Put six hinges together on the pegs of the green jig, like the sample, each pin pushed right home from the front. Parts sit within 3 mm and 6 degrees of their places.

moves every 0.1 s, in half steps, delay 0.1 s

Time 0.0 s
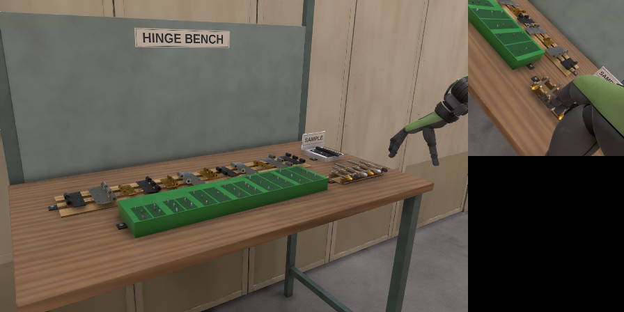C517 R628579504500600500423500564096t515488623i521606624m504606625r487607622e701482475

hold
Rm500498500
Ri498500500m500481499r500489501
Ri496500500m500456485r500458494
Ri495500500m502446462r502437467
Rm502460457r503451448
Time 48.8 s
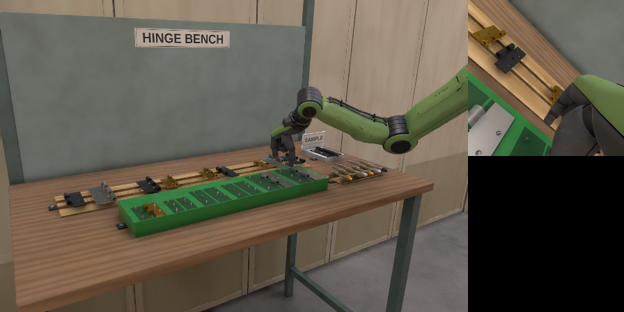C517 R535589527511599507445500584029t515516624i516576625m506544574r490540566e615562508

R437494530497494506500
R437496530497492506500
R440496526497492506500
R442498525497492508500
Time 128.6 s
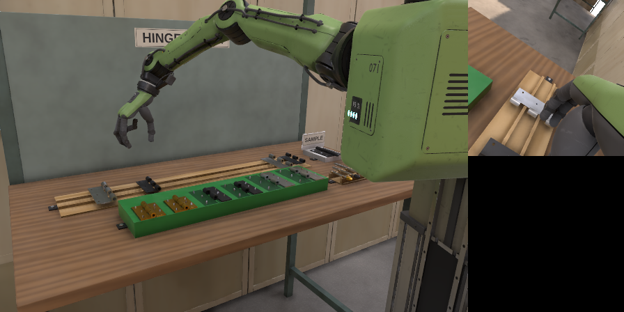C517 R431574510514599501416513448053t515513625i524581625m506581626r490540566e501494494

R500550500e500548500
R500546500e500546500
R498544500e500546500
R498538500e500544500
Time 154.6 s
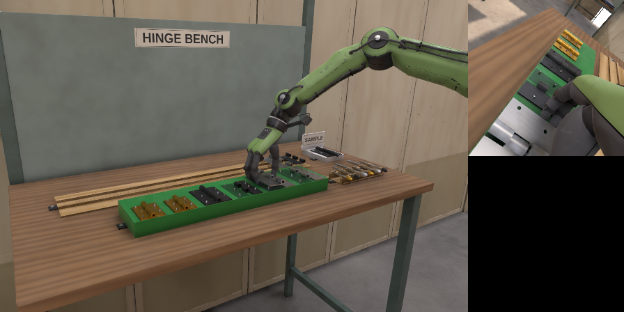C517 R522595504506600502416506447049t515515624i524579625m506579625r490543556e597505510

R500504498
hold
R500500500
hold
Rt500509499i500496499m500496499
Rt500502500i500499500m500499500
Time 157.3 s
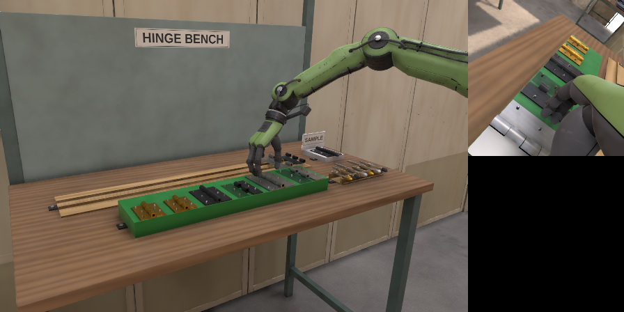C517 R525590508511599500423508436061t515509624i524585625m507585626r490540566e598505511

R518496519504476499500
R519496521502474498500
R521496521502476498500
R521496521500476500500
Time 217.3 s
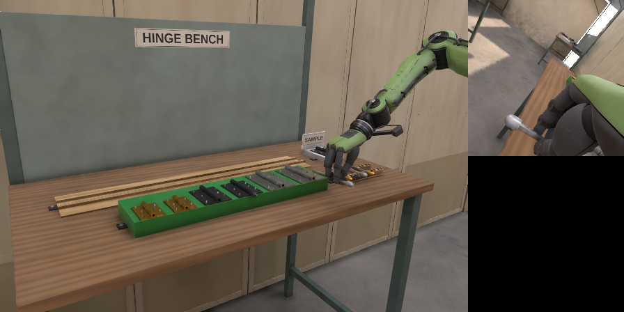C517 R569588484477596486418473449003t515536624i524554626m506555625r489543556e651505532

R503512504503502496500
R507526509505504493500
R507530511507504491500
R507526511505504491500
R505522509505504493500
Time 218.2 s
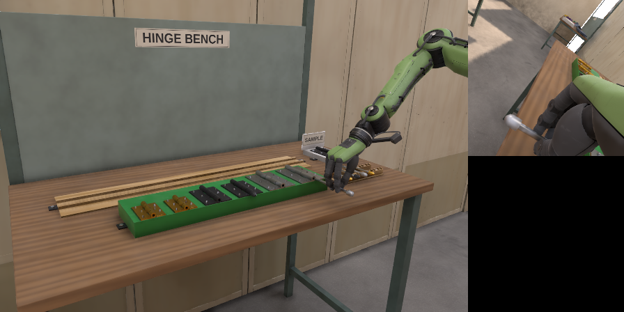C517 R571596488484598492414483452003t515536624i524554626m506555625r489543556e646504530

R500500500500500498500
R500502502
R497502506502500498500
R495500505
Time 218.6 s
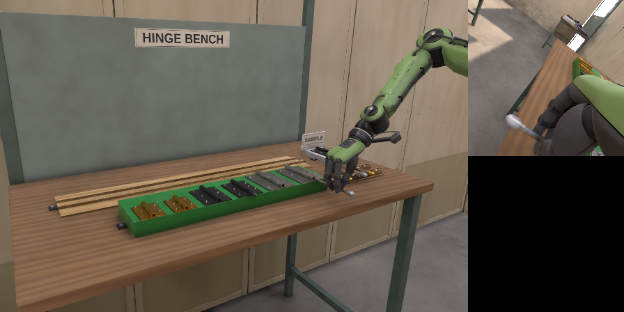C517 R571596488485599493414484452003t515536624i524554626m506555625r489543556e645503530

R495498505500500498500
R497498506500500498500
hold
hold
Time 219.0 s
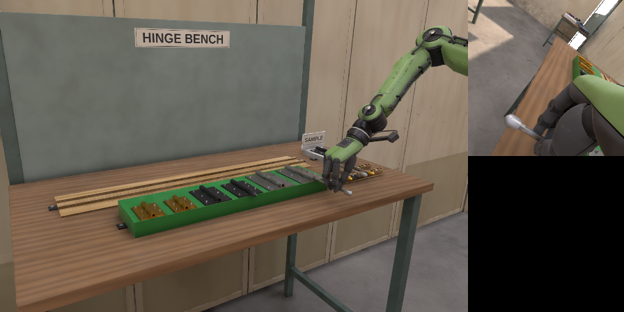C517 R570596490487599493414485452003t515536624i524554626m506555625r489543556e645502529

hold
R493500505503500496500
R488502511503500492500
R483502518505500493500
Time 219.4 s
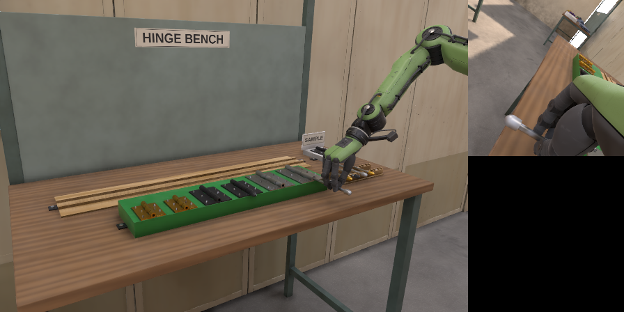C517 R570596491489599494414488451003t515536624i524554626m506555625r489543556e642501528

R481500524505500493500
R480498530505500493500
R480498530505500491500
R480500528505500491500
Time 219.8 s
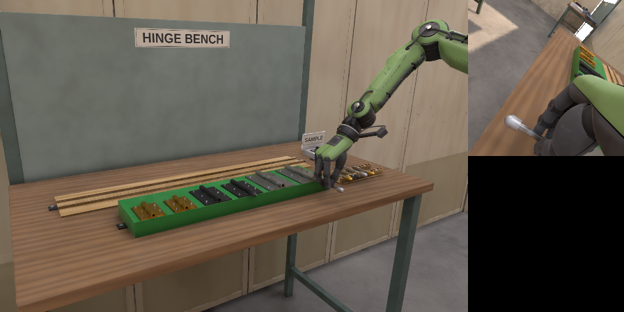C517 R566596497495600498413494451003t515536624i524554626m506555625r489543556e637498524

R478498527507500491500
R480500530507500491500
R480498528505500491500
R488500517505500495500
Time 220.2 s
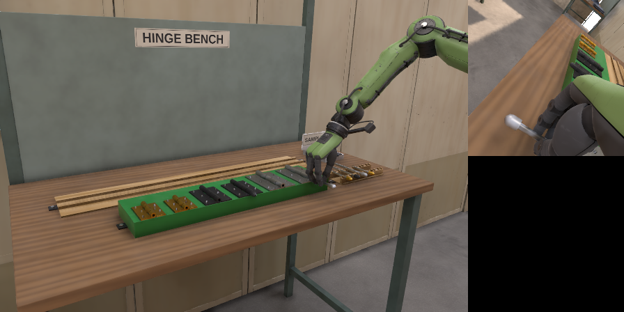C517 R562596503502600502413502451003t515536624i524554626m506555625r489543556e632496520

hold
hold
hold
hold
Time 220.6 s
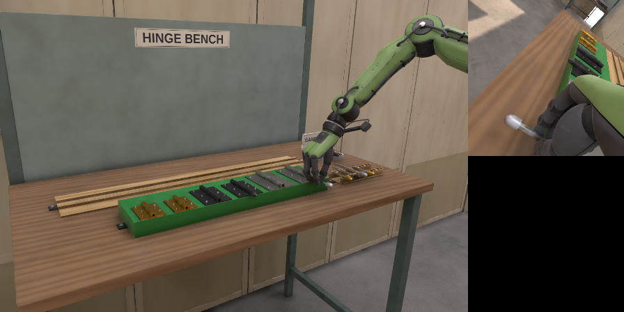C517 R561596504502600503413503451003t515536624i524554626m506555625r489543556e631496519

Rt501508497i498495498m500496498
Rt500503499i499498499m500499499
Rt500499500i500501500m500501500
Rt500498500i501502500m500503500
Rt500497500i500503500m500503500
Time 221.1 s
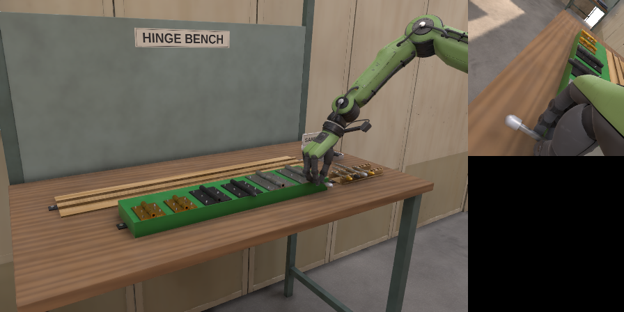C517 R561596503502600503413503451007t515534625i524556626m506557625r489543556e631496519

Rt500496500i500504500m500504500
Rt500493500i500510500m500508500r500498504
Rt500495500r501497506
Rr501498507
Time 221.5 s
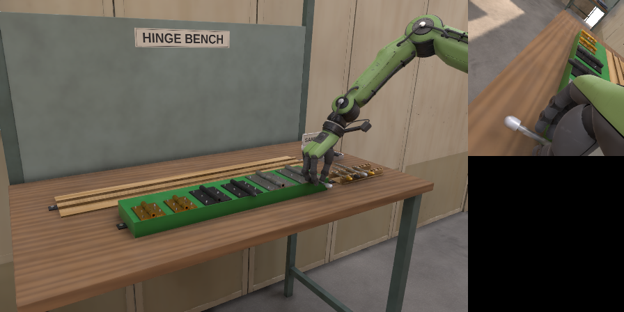C517 R561596503502600503413503451021t515528624i524564626m506564625r490541560e631496519

Rr500500505
R502500498498500500500i499500500r500500504
R509498491496500501500
R517498482493498505500
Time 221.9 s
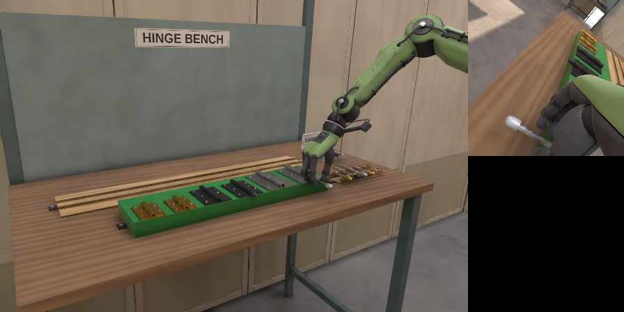C517 R562596503502600501413502451023t515527624i524566626m506566625r490540566e632496520

R522498475493498507500
R520498472493498505500
R518500470494498503500
R516500468496498503500
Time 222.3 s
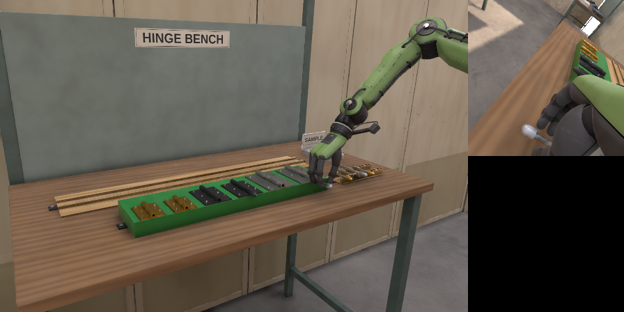C517 R566596497498600497414497449023t515527624i523566626m506566625r490540566e636497523

R517502466499500504500
R513504465502502500500
R506502469504502497500
R498502471507502493500
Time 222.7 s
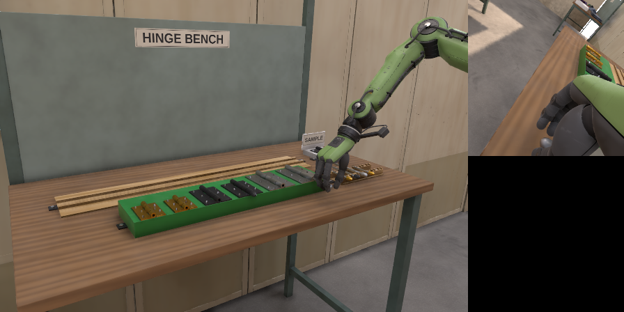C517 R568597490498600498413497450023t515527624i523566626m506566625r490540566e635496522

R493502477509502491500
R490502483507502491500
R487502490507500491500
R484502498507500493500
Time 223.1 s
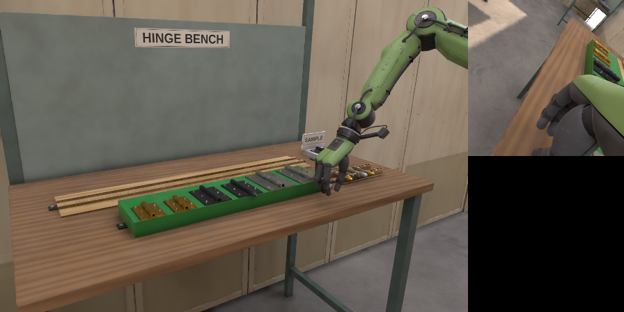C517 R566597487504600503413505451023t515527624i523566626m506566625r490540566e627491513

R480500513504502497500
R478498529502502498500
R479500536502500498500
R482500532502500498500
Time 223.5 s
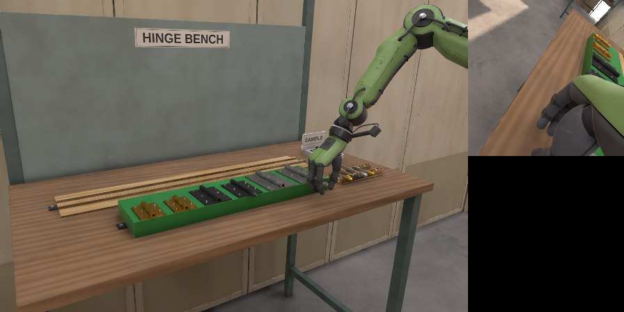C517 R562597492506600506413508452023t515527624i523566626m506566625r490540566e624491511

R482500528502500498500
R482498526502500498500
R482500526504500497500
R482500526
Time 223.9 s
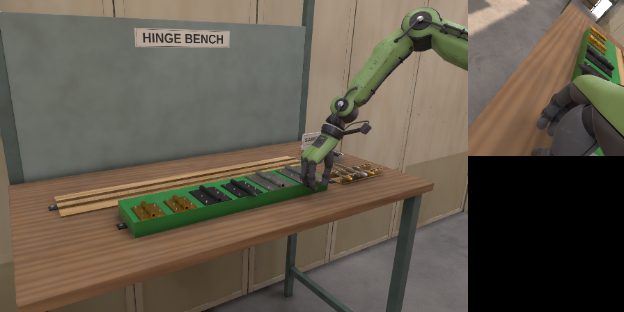C517 R559597498508599508413511452023t515527624i523566626m506566625r490540566e623492511

R487500518502502498500
R493500509
R497500504
hold
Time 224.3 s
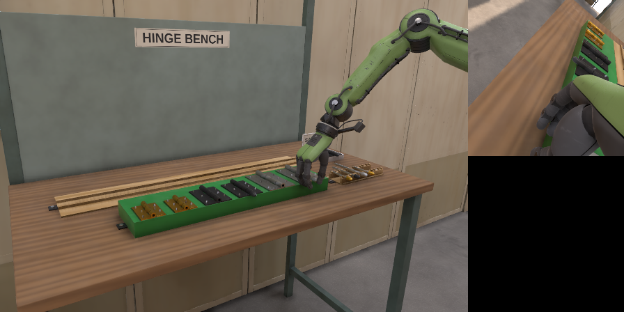C517 R557597500509599509413512453023t517527625i523566626m506566625r490540566e622493510

Rt498501500
hold
Rt497501500
R500494498500500502500
R501488496497500506500t496501499
R503482496497500508500
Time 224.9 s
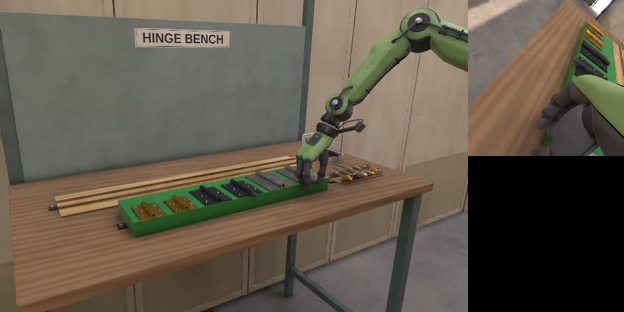C517 R557596500507599508412510453023t516528625i523566626m506566625r490540566e623493511

R504480499495500507500
R507482507495496507500
R508484517495492505500t501502500i500497500m500497500
R511486526494486501500t502503499i500497499m500498499
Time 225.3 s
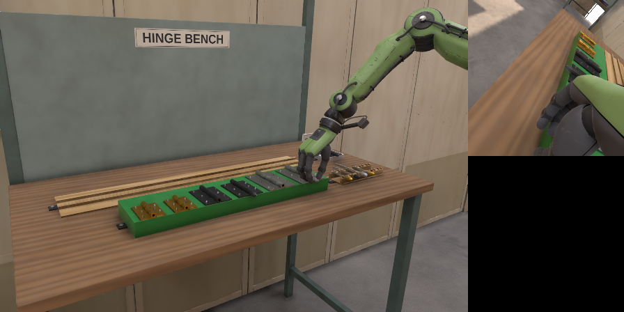C517 R558592501502600505413504450021t513529624i523565626m506565625r490540566e628493516

R512486530494482499500t502502501i500498500m500498500
R516486532494478497500t501501500i500498500m500499500
R520486533492476497500t501505499i500497499m500497499r500501498
R524490535492476499500t500501500i500499500m500499500r500501500
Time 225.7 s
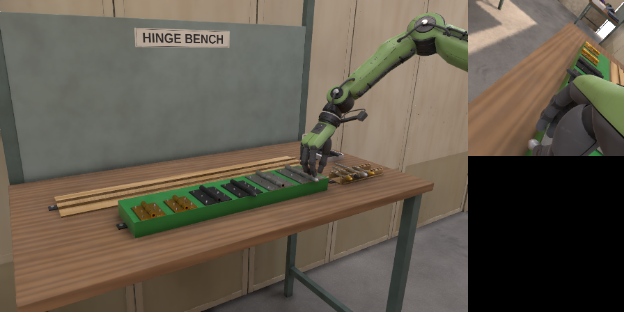C517 R561589507503600500422502438015t515532624i523562625m506562625r490540565e633496520

R525494536492478501500t500499501i500501501r500500501
R528498534494480501500i500502501m500501501
R524498529494482501500
R516500518496488501500
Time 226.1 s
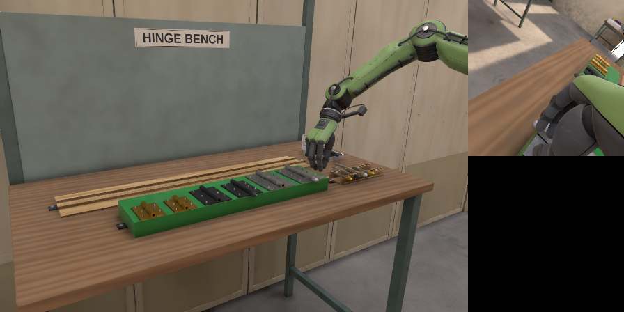C517 R567589514502600495432498427016t515531625i523563626m506563625r490540566e637500525

hold
R500500500500500500500
hold
hold
hold
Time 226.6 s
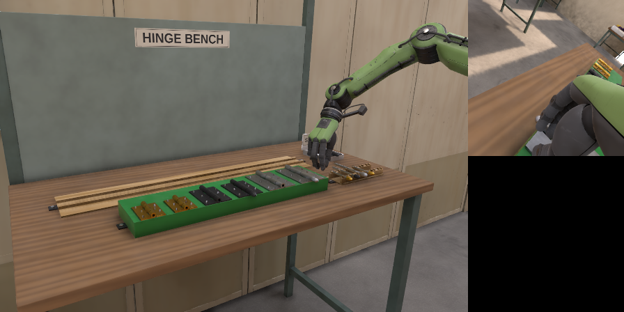C517 R567589515501600495433497425016t515531625i523563626m506563625r490540566e638501525

B500500496
B500500483
B501500464
R504500503 B501500447
R503500504 B501500436
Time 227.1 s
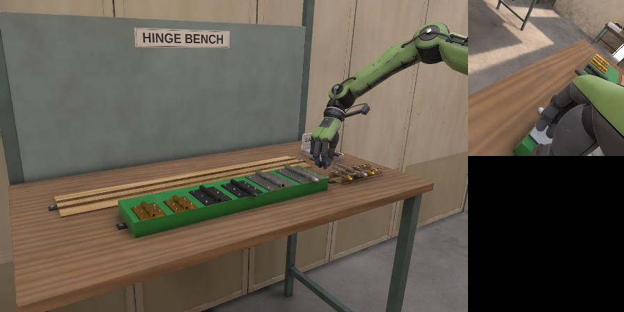C517 R574589523501600495429497430016t515531625i523563626m506563625r490540566e648501530

B501500433
B501500437
B500500447
B500500463
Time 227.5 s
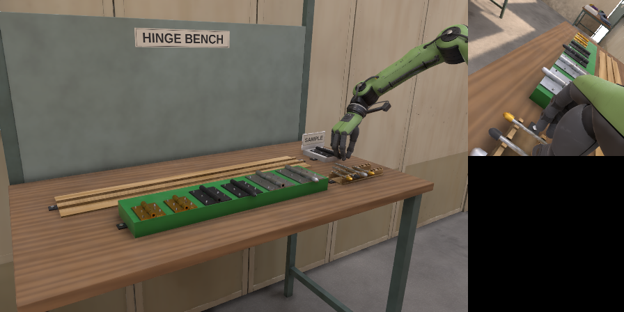C517 R597589545500600494417497444016t515531625i523563626m506563625r490540566e670501537

B500500481
R496500497
R495500495
hold
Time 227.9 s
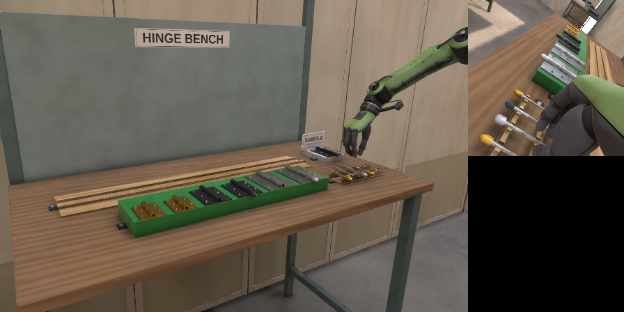C517 R603589549500600494414497449016t515531625i523563626m506563625r490540566e674501538

hold
hold
R510516497498500498500
R519532496
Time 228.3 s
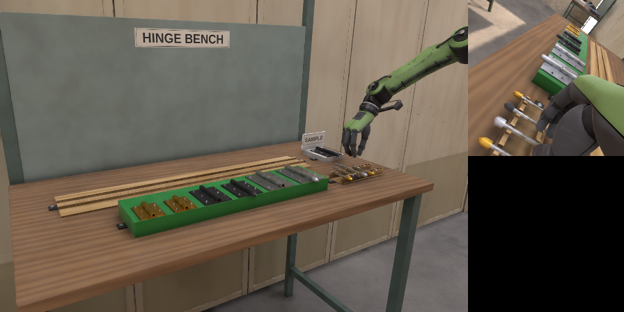C517 R603589549500600494414497449016t515531625i523563626m506563625r490540566e674501538

R521538495499500496500
R519534492
R513530492502500498500
R509528493504500501500
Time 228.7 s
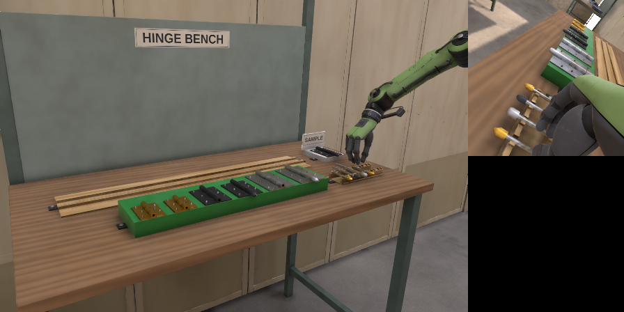C517 R607596548502600493414498449016t515531625i523563626m506563625r490540566e675504539

R504524497506500503500
R502518498508500503500
R498514498
R498510500506500501500
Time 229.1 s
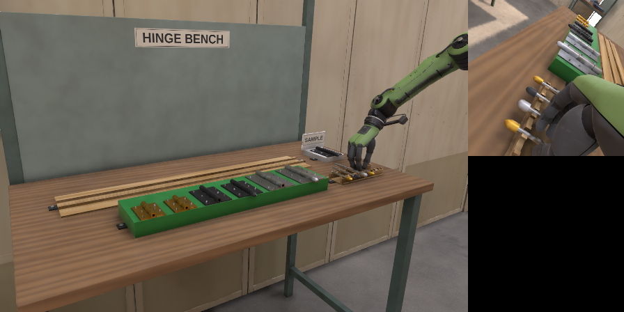C517 R608601547500600498414499449016t515531625i523563626m506563625r490540566e675506539

hold
R500506500502500500500
Rm501502501
Rt500505500i500495500m500498501
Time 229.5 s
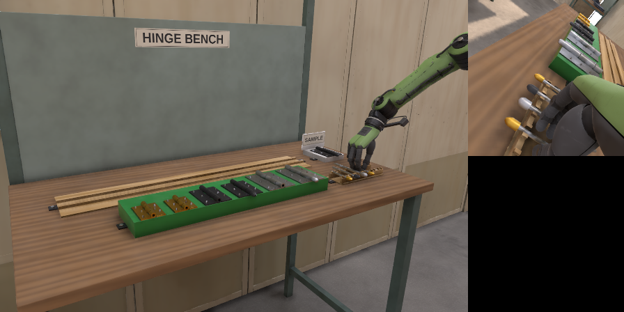C517 R608601547499600500414499449016t515531625i523563626m506561625r490540566e675505539

Rt500506500i500494500m500497501
Rt500506500i500493500m500496501
Rt500505499i500493499m500495500
Rt500505500i500493500m500495500
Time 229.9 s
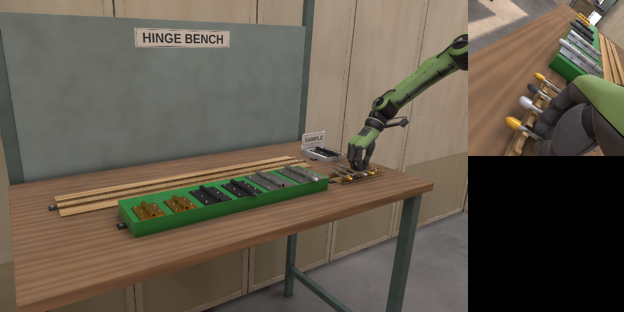C517 R608602547500600500414499449005t515537625i524556626m506557626r490540566e675506539

Rt500501499i500498499m500499499
Rt501506498i499497498m500498498r500500499
Rt501511496i499496498m500497498r500500497
Rt501512496i499495498m500496498
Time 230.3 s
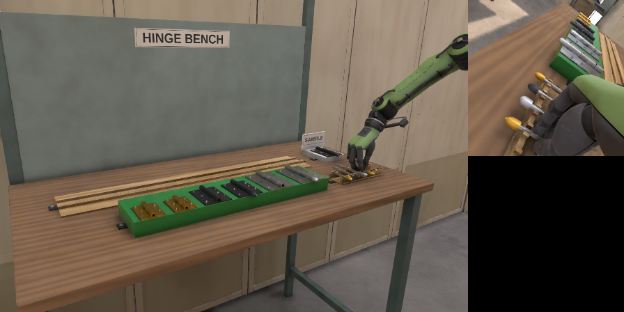C517 R608602547500600500414500449002t515537624i524554626m506555625r490540566e675506539

Rt501510497r500500497
Rm499495498r500500497
Rr500500497
Rr500500497
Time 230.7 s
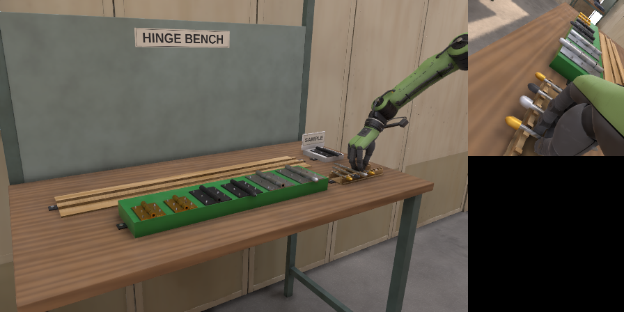C517 R608602547500600500414500449001t515538624i524554626m506555625r490540562e675506539

R500498500
R500492500496498499500m500496498r500501497
R502484500494498497500
R500478502490500497500
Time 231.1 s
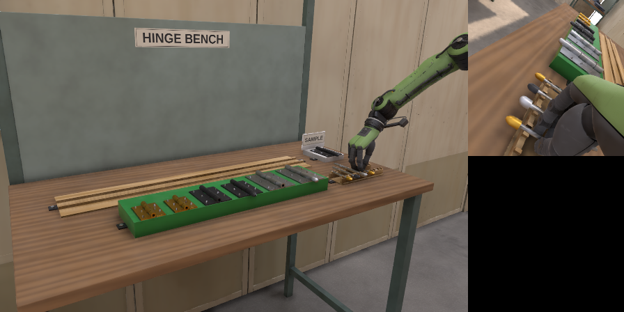C517 R608601547500600498415499448001t515538624i524554626m506555625r490541558e675505539

R498472502490502497500r500501498
R488470498492506497500
R478470497496512499500
R469472494498518500500
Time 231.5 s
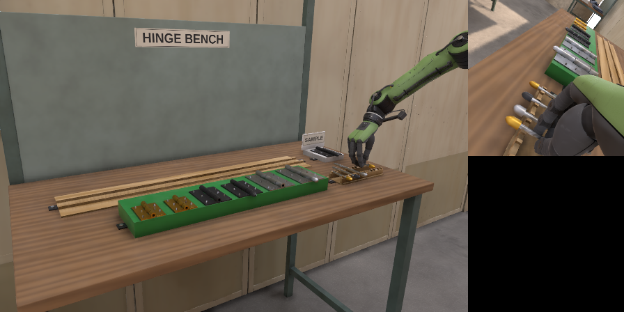C517 R607595547502600492413498450001t515538624i524554626m506555625r490542556e674503538

R465472493502520502500
R461476493503522504500
R461480491503526504500
R465484491501528504500
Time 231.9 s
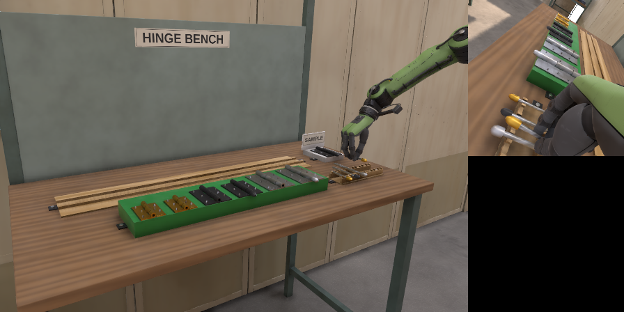C517 R599590546499600493407497464001t515538624i524554626m506555625r490542556e673499537

R467488490501528506500
R471492488503526506500
R473494488503526506500
R477494489501526508500
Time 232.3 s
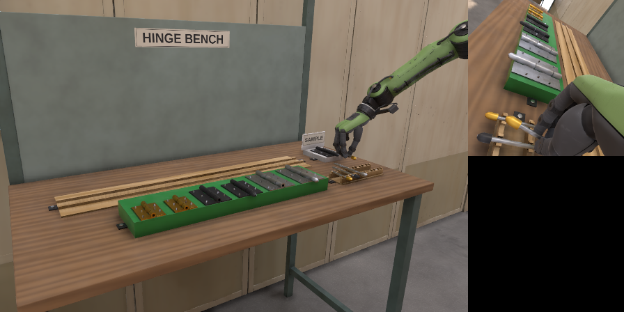C517 R592588544495600495402494483001t515538624i524554626m506555625r490542556e672496536

R482496487501524508500
R485498488503522508500
R487500488503520508500
R491500489503520508500
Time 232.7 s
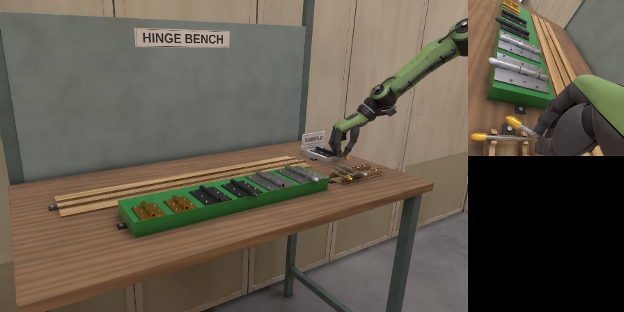C517 R588587542489599498401489500001t515538624i524554626m506555625r490542556e671495535

R493502491503518508500
R497500496501512506500t502510497i498494498m500497499r500501500
hold
R500500498500500500500
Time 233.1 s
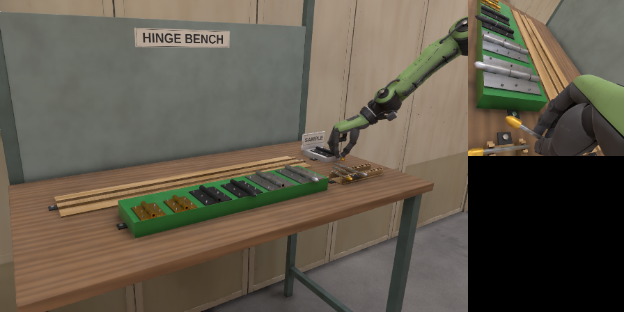C517 R587588540484599501402484511001t515538624i524554626m506555625r490543556e672494535

hold
hold
R500500500 B504500506
B511500518
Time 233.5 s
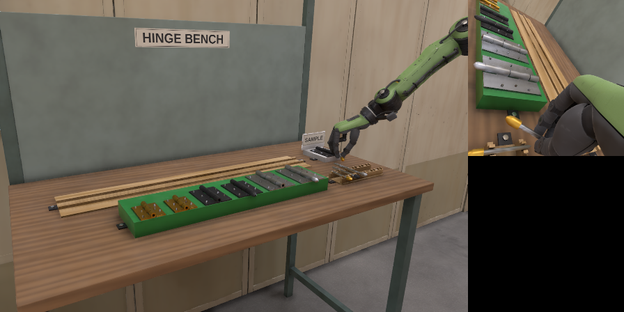C517 R587588540484599501402484510001t515539624i523554626m506555625r490543556e671494535

B519501533
R492502499 B526501546
B533502556
R497500496 B539502564
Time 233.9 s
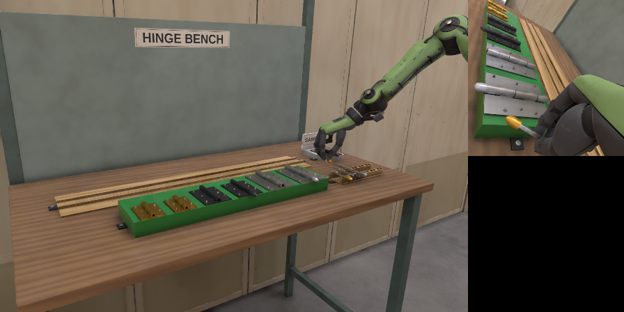C517 R566588530484599499401484500001t515539624i523554626m506555625r490543556e646494533

B543503572
B545503576
B546503579
R498498498 B546503578
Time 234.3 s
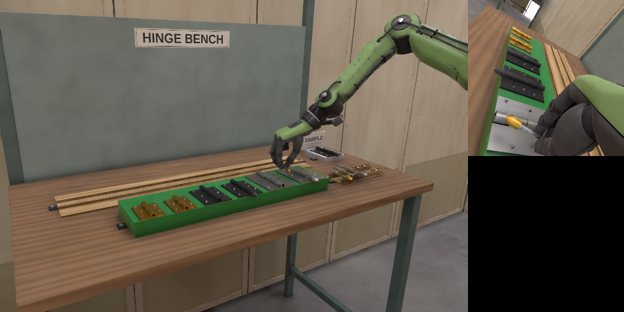C517 R526588503485599496403484479001t515539624i523554626m506555625r490543556e603494522

B545503577
B542503572
B538502563
B532502553
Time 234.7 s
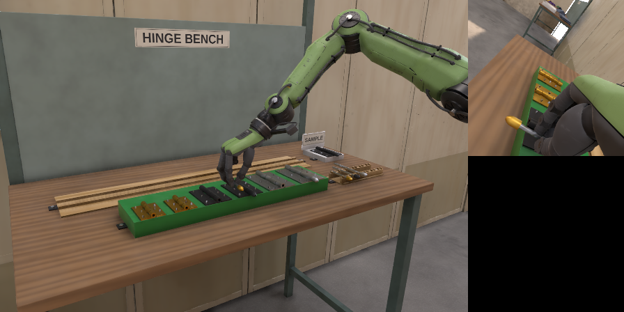C517 R492588466486599493410485459001t515539624i523554626m506555625r490543556e564494502

B525501542
R504498503 B517501530
B510501516
R503498504
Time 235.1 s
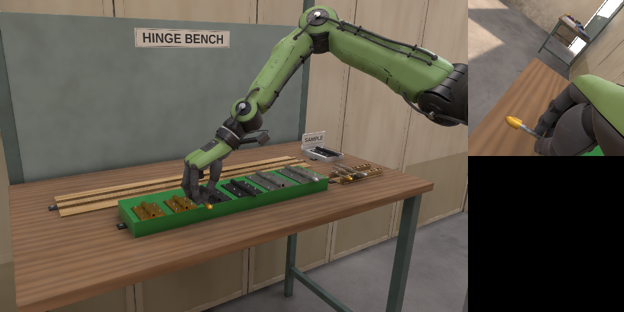C517 R478588445487599492415485449001t515539624i523554626m506555625r490543556e549494491

hold
R504498503
hold
hold
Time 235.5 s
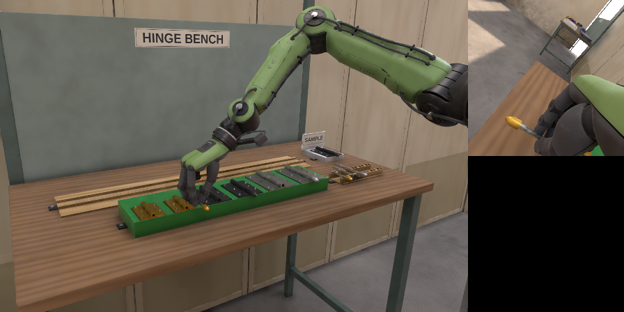C517 R478588445487599491415484449001t515539624i523554626m506555625r490543556e549494492

hold
hold
hold
R498510502503502496500 B500500500
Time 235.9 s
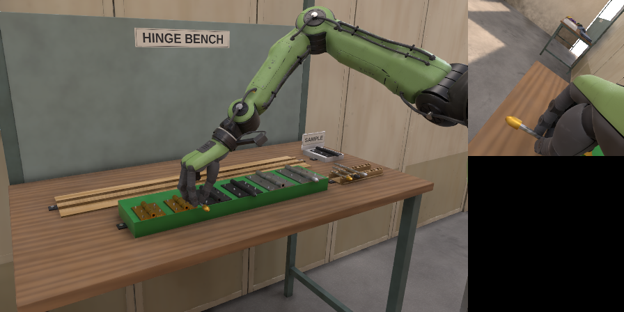C517 R478588445487599491415484449001t515539624i523554626m506555625r490543556e549494492

R496522503505504491500
R494526503506504489500
R494524501505506491500
R496522499505504493500
